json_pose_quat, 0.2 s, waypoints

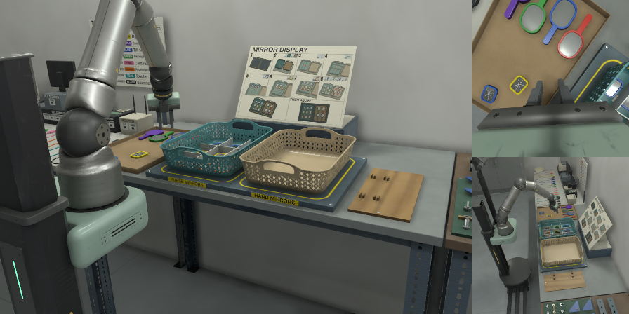R 578 199 95, 23 18 -96, 62 -78 0, 30. Base. Camera -582 -751 479, 82 47 -33, 48 -87 -4
{"arm": {"position": [0.578, 0.199, 0.095], "rotation": [0.050, -0.934, -0.325, -0.140], "gripper": 0.030}, "base": [0.000, 0.000, 0.000]}

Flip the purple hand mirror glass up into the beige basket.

{"arm": {"position": [0.598, 0.245, 0.084], "rotation": [0.045, -0.950, -0.257, -0.170]}}
